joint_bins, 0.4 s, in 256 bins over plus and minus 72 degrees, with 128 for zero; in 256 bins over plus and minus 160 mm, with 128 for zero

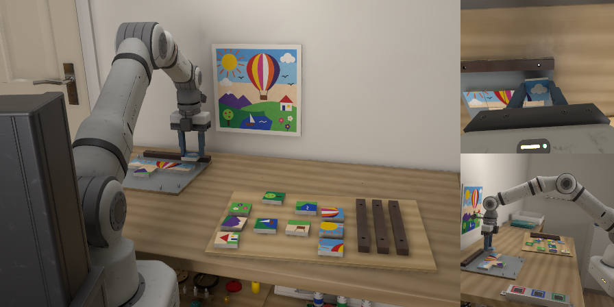R joints 6 52 66 0 62 6, 737 -68 53, -1 0 -100, -20 -98 0, 47. Torso joints 428. Base. Camera -669 -313 561, 94 9 -34, 8 -100 -4

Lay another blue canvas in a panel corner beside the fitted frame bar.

127 132 121 128 132 133 96 128 128 128 128
